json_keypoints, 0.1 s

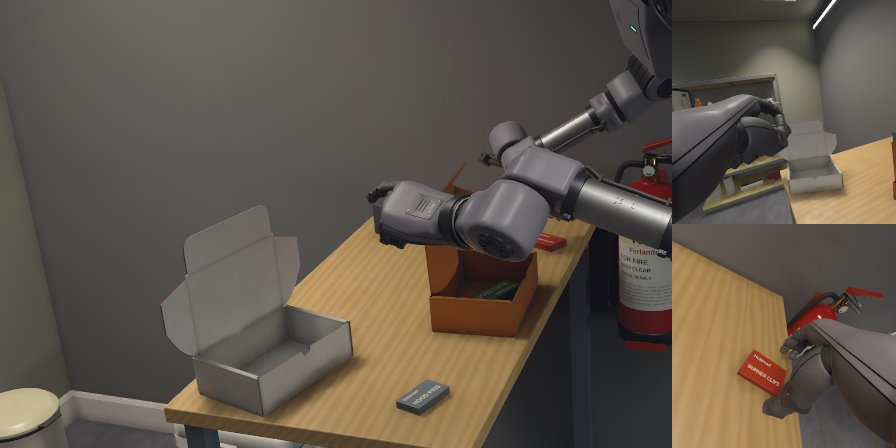R 155 -606 916, 0 0 -100, -70 -71 0, 72, tips 15 3 125, 24 90 126, 5 90 126, -15 89 121, -37 89 109. L 400 173 1202, 26 -69 -68, -78 26 -57, 0, tips 32 -78 94, 27 -111 121, 5 -40 64, -11 -37 59, -27 -36 54. Base. Camera 330 1408 1665, 12 -93 -34, -99 -9 -11
{"right": {"points": [154.9, -606.4, 1036.0, 187.1, -573.7, 915.9, 122.4, -638.9, 916.0], "thumb": [14.6, 3.0, 124.8], "index": [24.4, 90.2, 125.8], "middle": [5.0, 89.5, 125.7], "ring": [-14.6, 89.1, 121.3], "little": [-36.8, 88.7, 108.9]}, "left": {"points": [368.1, 255.5, 1283.3, 391.9, 175.5, 1196.5, 407.6, 170.4, 1207.9], "thumb": [32.2, -77.9, 94.4], "index": [26.5, -110.5, 120.9], "middle": [5.0, -40.1, 64.1], "ring": [-11.2, -37.5, 58.7], "little": [-26.9, -36.3, 54.4]}, "base": [0.0, 0.0, 0.000]}

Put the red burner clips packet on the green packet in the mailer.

{"right": {"points": [153.6, -624.1, 1011.0, 185.3, -592.3, 890.9, 121.8, -656.4, 891.0], "thumb": [14.5, 3.9, 124.8], "index": [24.4, 90.2, 124.8], "middle": [5.0, 88.7, 125.7], "ring": [-14.9, 88.6, 121.3], "little": [-36.5, 88.0, 109.0]}, "left": {"points": [368.2, 255.5, 1283.3, 392.0, 175.5, 1196.6, 407.7, 170.3, 1207.9], "thumb": [32.5, -78.0, 94.7], "index": [26.6, -110.6, 120.9], "middle": [5.0, -39.7, 64.1], "ring": [-11.0, -37.5, 58.6], "little": [-26.6, -36.5, 54.7]}, "base": [0.2, -0.2, 0.000]}
